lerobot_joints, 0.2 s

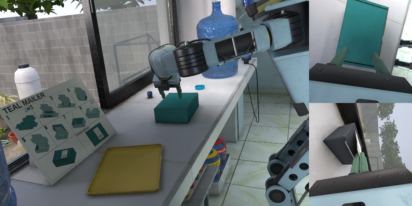R joints 77 51 -71 61 -33 -22 24, 730 -523 103, 95 -21 -22, 22 -4 98, 0. L joints 105 41 -92 95 100 -58 -39, 530 113 123, 2 -49 -87, -100 -5 0, 70. Torso joints 425. Base. Camera 62 1327 524, 40 -86 -31, -92 -38 -11
{"right_j1.pos": 76.9, "right_j2.pos": 51.2, "right_j3.pos": -70.9, "right_j4.pos": 61.3, "right_j5.pos": -33.0, "right_j6.pos": -22.2, "right_j7.pos": 23.5, "right_grip.pos": 0, "left_j1.pos": 104.9, "left_j2.pos": 40.7, "left_j3.pos": -92.2, "left_j4.pos": 94.8, "left_j5.pos": 99.9, "left_j6.pos": -58.0, "left_j7.pos": -38.9, "left_grip.pos": 64, "t1.pos": 424.6, "forward.pos": 0.0, "left.pos": 0.0, "turn_left.pos": 0.0}

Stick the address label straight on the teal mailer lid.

{"right_j1.pos": 79.9, "right_j2.pos": 54.4, "right_j3.pos": -73.7, "right_j4.pos": 67.2, "right_j5.pos": -25.3, "right_j6.pos": -24.6, "right_j7.pos": 18.2, "right_grip.pos": 0, "left_j1.pos": 104.9, "left_j2.pos": 40.7, "left_j3.pos": -92.2, "left_j4.pos": 94.8, "left_j5.pos": 99.8, "left_j6.pos": -58.0, "left_j7.pos": -38.8, "left_grip.pos": 64, "t1.pos": 424.6, "forward.pos": -0.1, "left.pos": 0.1, "turn_left.pos": 0.0}
